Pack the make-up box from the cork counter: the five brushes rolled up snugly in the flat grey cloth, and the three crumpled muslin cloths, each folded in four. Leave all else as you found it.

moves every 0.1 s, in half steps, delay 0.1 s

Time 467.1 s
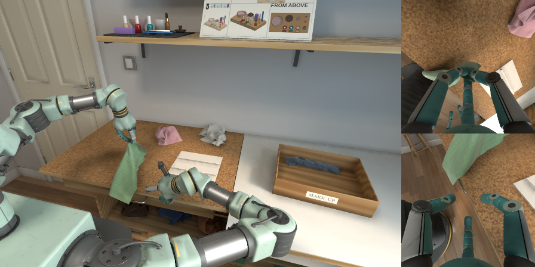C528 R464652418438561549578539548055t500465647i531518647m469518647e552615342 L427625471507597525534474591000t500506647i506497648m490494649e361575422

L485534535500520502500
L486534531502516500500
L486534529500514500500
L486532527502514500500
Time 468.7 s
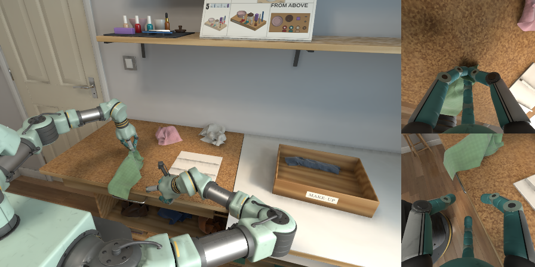C528 R464652418438561549578539548055t500465647i531518647m469518647e552615342 L421645486512597521561476576000t500506647i506497648m491494649e363589425

hold
L496496498
hold
hold
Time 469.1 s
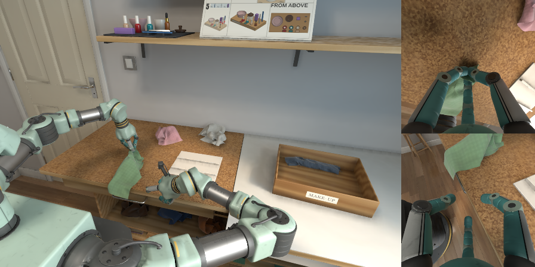C528 R464652418438561549578539548055t500465647i531518647m469518647e552615342 L421645486512597521561476576000t500506647i506497648m491494649e363589425

hold
hold
hold
R486504497502502500500 L498498502
R474510496502506502500 L498498506
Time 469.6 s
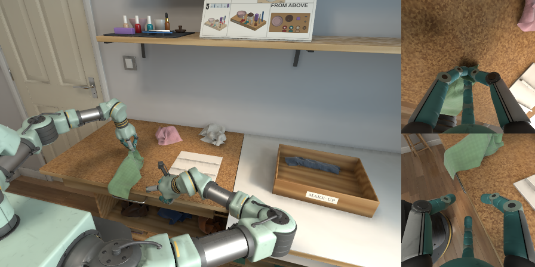C528 R464652418438561549578539548055t500465647i531518647m469518647e552615342 L421645486512597521561476576000t500506647i506497648m491494649e363589425

R466514495504508504500 L497500510
R464514495504510504500 L497500510
R464514495504510502500 L497500512
R464514495504510502500 L497498510
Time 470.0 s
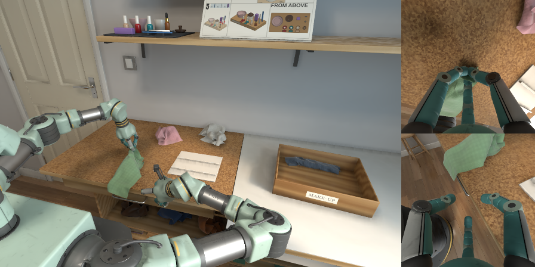C528 R459655418440559553580540545055t500465647i531518647m469518647e551619344 L421646488512597521561476576000t500506647i506497648m491494649e364589425

R464514495504508502500 L497500510
R464516495504508504500 L497500510
R464514495504508504500 L497500512
R466514495504510504500 L497498510
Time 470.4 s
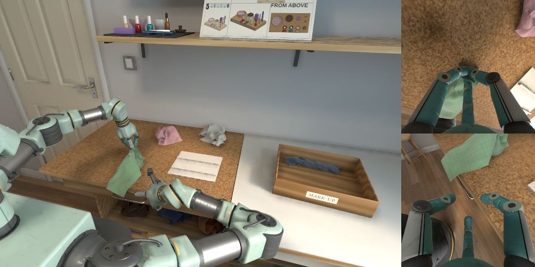C528 R453658417441557558581541542055t500465647i531518647m469518647e548625347 L421646490512597521561476576000t500506647i506497648m491494649e366590425

R476508496 L498498506
hold
hold
hold
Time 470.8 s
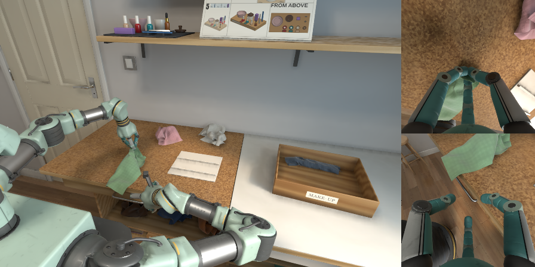C528 R449659417443555561582542539055t500465647i531518647m469518647e545631349 L421646492512597521561476576000t500506647i506497648m491494649e368590425

R479500508500496498500t500496500i503502500m497502500
R458504521498492498500t500491500i507504500m492504500
R444504528498488498500m493504500
R442502530498486498500
R446500528500486500500e464492553
